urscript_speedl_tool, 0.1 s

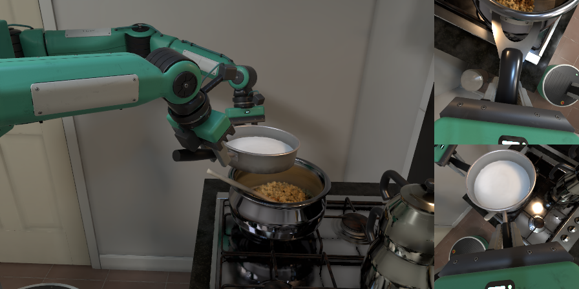R 4 319 604, 35 86 37, 73 0 -68, 19. L 92 477 971, 7 95 -30, -97 1 -23, 37. Camera 588, 0 44 90, 100 0 0

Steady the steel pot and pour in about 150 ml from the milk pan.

speedl(in_tool([0.016, -0.001, 0.013, -0.01, -0.30, -0.01]), a=5) # right
rq_move(255) # right
speedl(in_tool([0.001, 0.000, 0.000, 0.00, 0.00, 0.00]), a=5) # left
rq_move(194) # left
